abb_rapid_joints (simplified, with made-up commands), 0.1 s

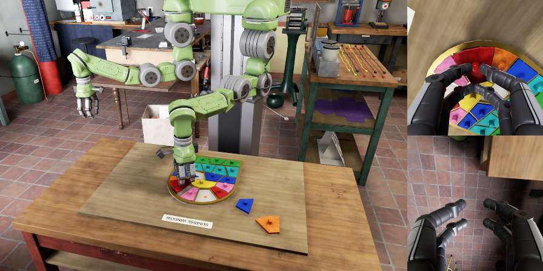R joints 36 -6 81 42 113 157 51, 440 -458 107, 0 0 -100, 90 44 0, 26, tips 18 -21 146, 18 21 147, -18 21 146, -18 -21 146. L joints -3 -4 91 12 43 -123 99, 548 170 56, 0 0 -100, -60 -80 0, 7, tips 18 12 146, 18 -11 146, -18 -7 144, -18 4 144. Torso joints 730. Base. Camera 1224 714 716, -72 -49 -49, -56 83 -1
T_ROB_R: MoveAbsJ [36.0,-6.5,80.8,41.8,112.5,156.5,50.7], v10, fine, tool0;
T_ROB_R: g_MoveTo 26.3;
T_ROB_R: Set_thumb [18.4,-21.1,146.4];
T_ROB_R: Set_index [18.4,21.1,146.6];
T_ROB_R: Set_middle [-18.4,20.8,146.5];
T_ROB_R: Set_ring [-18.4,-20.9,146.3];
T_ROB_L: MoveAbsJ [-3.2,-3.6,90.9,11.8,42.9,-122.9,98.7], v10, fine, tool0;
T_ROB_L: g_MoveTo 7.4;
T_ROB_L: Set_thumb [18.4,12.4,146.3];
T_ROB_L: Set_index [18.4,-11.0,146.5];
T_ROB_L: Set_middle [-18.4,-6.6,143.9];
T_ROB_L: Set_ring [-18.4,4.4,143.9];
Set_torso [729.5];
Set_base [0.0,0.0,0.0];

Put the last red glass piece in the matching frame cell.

T_ROB_R: g_MoveTo 26.9;
T_ROB_R: Set_thumb [18.4,-21.8,146.4];
T_ROB_R: Set_index [18.4,21.8,146.5];
T_ROB_R: Set_middle [-18.4,20.1,146.3];
T_ROB_R: Set_ring [-18.4,-20.6,146.4];
T_ROB_L: MoveAbsJ [-3.1,-4.1,91.0,12.2,42.5,-122.6,98.6], v40, fine, tool0;
T_ROB_L: g_MoveTo 0.0;
T_ROB_L: Set_thumb [18.4,-2.0,139.5];
T_ROB_L: Set_index [18.4,9.2,136.6];
T_ROB_L: Set_middle [-18.4,5.5,138.2];
T_ROB_L: Set_ring [-18.4,-8.6,136.8];
